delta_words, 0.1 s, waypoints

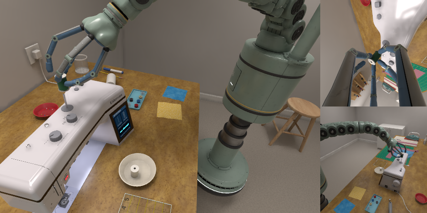R -230 263 424, -62 72 -31, 45 0 -90, 25, tips 0 -17 192, 32 -10 191, 11 15 192, -12 17 193, -32 -10 191. Camera 1347, 7 62 78, 99 -11 0

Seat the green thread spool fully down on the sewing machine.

R left 4 down 1 near 3 tipleft 1 close 14t500509497i500500500m497496499r504494498l500500500
